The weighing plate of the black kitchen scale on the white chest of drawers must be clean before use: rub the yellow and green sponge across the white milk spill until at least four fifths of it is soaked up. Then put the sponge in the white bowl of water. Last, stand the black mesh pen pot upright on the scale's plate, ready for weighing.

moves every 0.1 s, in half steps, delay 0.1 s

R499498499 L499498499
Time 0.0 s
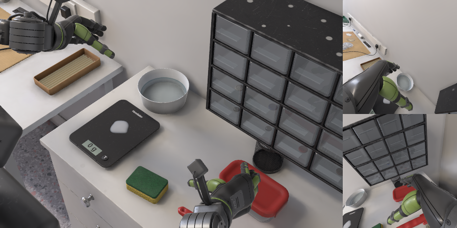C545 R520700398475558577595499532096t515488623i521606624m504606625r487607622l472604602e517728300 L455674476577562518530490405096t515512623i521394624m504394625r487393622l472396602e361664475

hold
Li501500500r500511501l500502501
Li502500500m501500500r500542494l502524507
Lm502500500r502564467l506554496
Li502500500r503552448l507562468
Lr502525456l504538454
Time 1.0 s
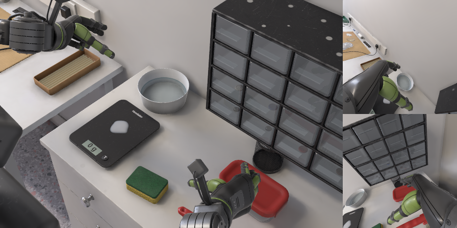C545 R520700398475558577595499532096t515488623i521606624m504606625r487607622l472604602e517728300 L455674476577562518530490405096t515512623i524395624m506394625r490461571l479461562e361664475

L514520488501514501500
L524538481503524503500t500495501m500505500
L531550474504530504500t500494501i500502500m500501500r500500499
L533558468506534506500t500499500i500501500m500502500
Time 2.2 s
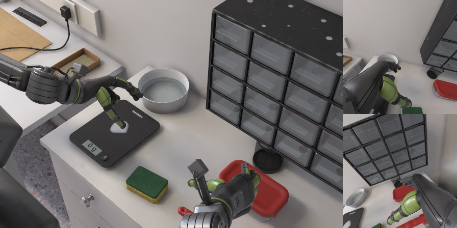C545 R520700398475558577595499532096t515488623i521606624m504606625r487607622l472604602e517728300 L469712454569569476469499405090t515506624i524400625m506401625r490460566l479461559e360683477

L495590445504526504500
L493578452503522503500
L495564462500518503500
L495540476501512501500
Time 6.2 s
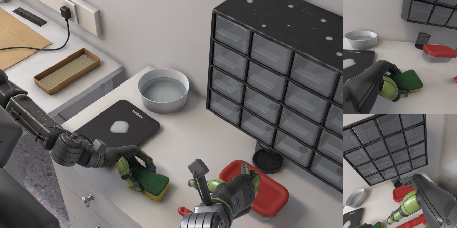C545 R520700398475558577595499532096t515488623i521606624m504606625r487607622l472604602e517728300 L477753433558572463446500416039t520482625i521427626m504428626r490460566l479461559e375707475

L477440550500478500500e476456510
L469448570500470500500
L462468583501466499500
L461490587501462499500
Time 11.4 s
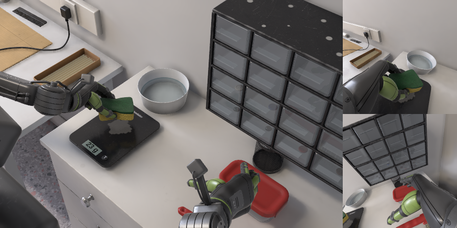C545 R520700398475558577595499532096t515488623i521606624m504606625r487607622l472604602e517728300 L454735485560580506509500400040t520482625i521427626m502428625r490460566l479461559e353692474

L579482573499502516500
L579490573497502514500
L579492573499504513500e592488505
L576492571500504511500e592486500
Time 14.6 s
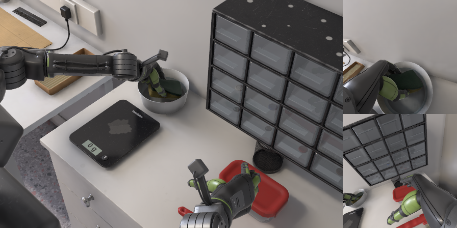C545 R520700398475558577595499532096t515488623i521606624m504606625r487607622l472604602e517728300 L486747516542591502504500400044t519484625i522425626m503425625r490460566l479461559e391694476

Lt497512499i502487499m504485498
Lt501502500i499500500m499499499
Lt502497500i499505501m498504500
Lt502496501i499505501m497506501
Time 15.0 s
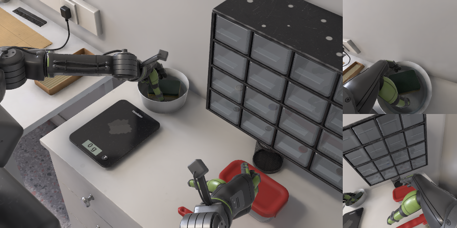C545 R520700398475558577595499532096t515488623i521606624m504606625r487607622l472604602e517728300 L486747516542591502504500400084t513502624i525403624m509403624r490460566l479461559e391694476

hold
hold
hold
hold
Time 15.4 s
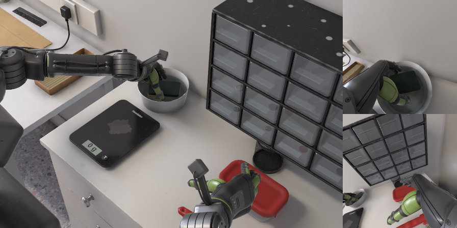C545 R520700398475558577595499532096t515488623i521606624m504606625r487607622l472604602e517728300 L486747516542591502504500400075t515498625i524408625m506408625r490460566l479461559e391694476

hold
hold
hold
hold
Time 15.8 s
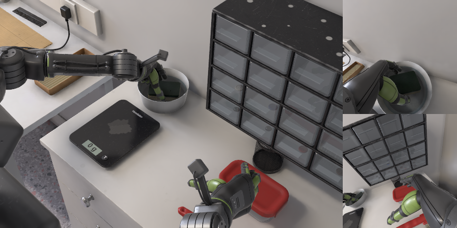C545 R520700398475558577595499532096t515488623i521606624m504606625r487607622l472604602e517728300 L486747516542591502504500400074t515498625i524408625m506408625r490460566l479461559e391694476

L499478499500500497500e500486503
L499456499500500494500e493478504
L497432497500502492500e486474506
L503422491501502487500e482474505
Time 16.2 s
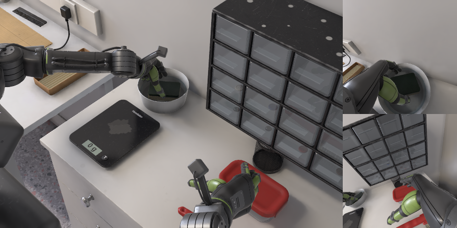C545 R520700398475558577595499532096t515488623i521606624m504606625r487607622l472604602e517728300 L486743516544590502504500400074t515498625i524408625m506408625r490460566l479461559e390692477

L523440467500504480500
L545468441499504475500
L558498425499504475500
L563512422499504475500e531530491
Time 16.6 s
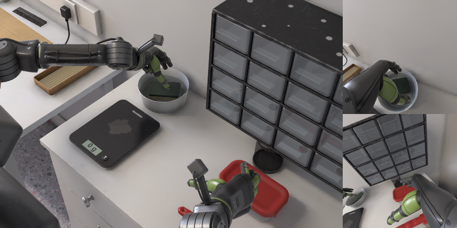C545 R520700398475558577595499532096t515488623i521606624m504606625r487607622l472604602e517728300 L492730509556583501502499400074t515498625i524408625m506408625r490460566l479461559e388690477

L563520422499504475500e537534488
L563520422499506475500e539538485
L562520424499504475500e542538482
L562518424499504475500
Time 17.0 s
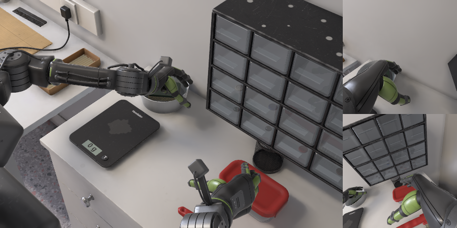C545 R520700398475558577595499532096t515488623i521606624m504606625r487607622l472604602e517728300 L507734492570571498498499400074t515498625i524408625m506408625r490460566l479461559e396697475

L563518422499504475500
L564516425499504475500e552546466
L566514428499504475500e556540462
L571510429500504477500e560536455
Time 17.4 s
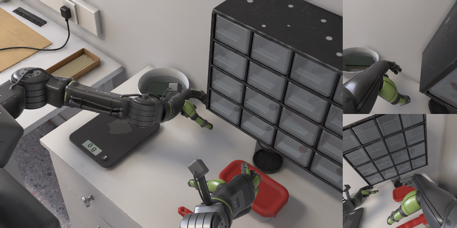C545 R520700398475558577595499532096t515488623i521606624m504606625r487607622l472604602e517728300 L521737475582557496495499400074t515498625i524408625m506408625r490460566l479461559e406706469

L574506435500502480500e565530449
L574500441500502483500e564534442
L560500452501502487500e551536444
L546496464501502490500
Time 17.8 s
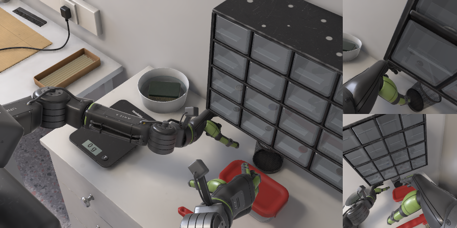C545 R520700398475558577595499532096t515488623i521606624m504606625r487607622l472604602e517728300 L538739461589544493493500400074t515498625i524408625m506408625r490460566l479461559e419714458

L522496483
hold
hold
L496496502
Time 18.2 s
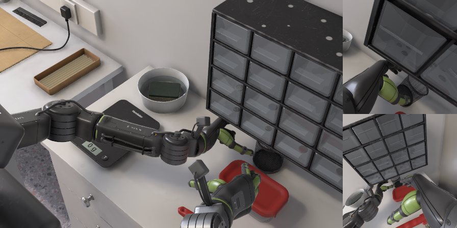C545 R520700398475558577595499532096t515488623i521606624m504606625r487607622l472604602e517728300 L545739456591541493492501400074t515498625i524408625m506408625r490460566l479461559e425717452

hold
hold
hold
hold
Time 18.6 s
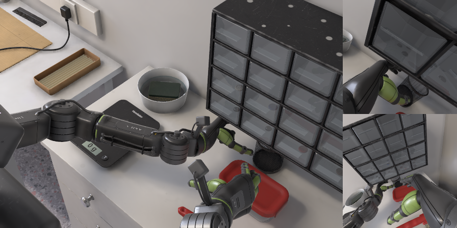C545 R520700398475558577595499532096t515488623i521606624m504606625r487607622l472604602e517728300 L545738456591541493492501400074t515498625i524408625m506408625r490460566l479461559e425717452

hold
Lt500504500i499496500m500498500r500501505l500500501
Lt500509500i498491500m499493501r499499525l501502514
Lt501512499i497488499m498488500r498473550l499490538
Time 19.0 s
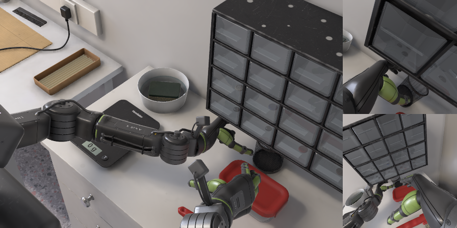C545 R520700398475558577595499532096t515488623i521606624m504606625r487607622l472604602e517728300 L545738456591541493492501400076t515498625i524407626m506408625r490460567l479461559e425717452

Lt501510498i498493499m498488500r497443550l493459547
Li499495499m499492499r499441530l491438530
Lt500503499r500463508l494448507
Lr500482498l499474494
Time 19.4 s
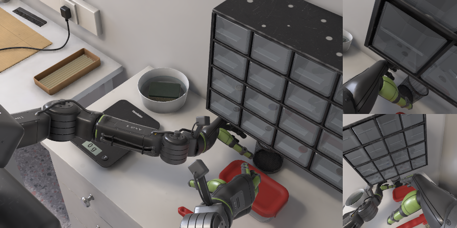C545 R520700398475558577595499532096t515488623i521606624m504606625r487607622l472604602e517728300 L545738456591541493492501400096t515511623i521396625m504395626r487413624l473426610e425717452

Lr500490498l501489494
hold
L507498498499500499500
L527500495
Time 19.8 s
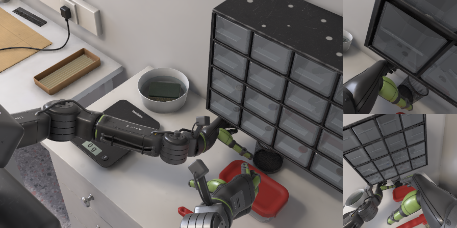C545 R520700398475558577595499532096t515488623i521606624m504606625r487607622l472604602e517728300 L545738456591541493492501400096t515512623i521394624m504394625r488394622l473400605e425717452

L544504492l499496498
L555508489
L552506492
L542500493
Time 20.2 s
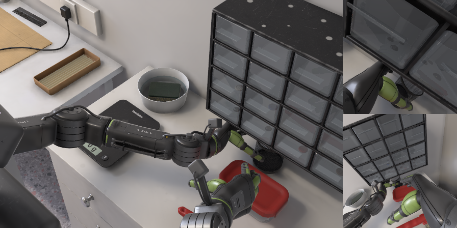C545 R520700398475558577595499532096t515488623i521606624m504606625r487607622l472604602e517728300 L553740455591540492492500400096t515512623i521394624m504394625r488393622l472397603e432715444

L525498497
L508496497
L499496499
hold
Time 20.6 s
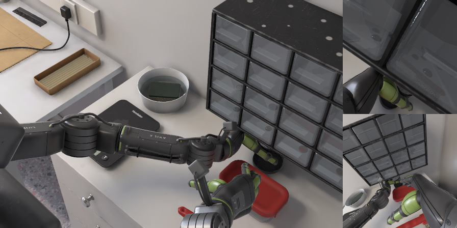C545 R520700398475558577595499532096t515488623i521606624m504606625r487607622l472604602e518728300 L560741453591540492492500400096t515512623i521394624m504394625r488393622l472396602e439713437

hold
hold
hold
L499498499
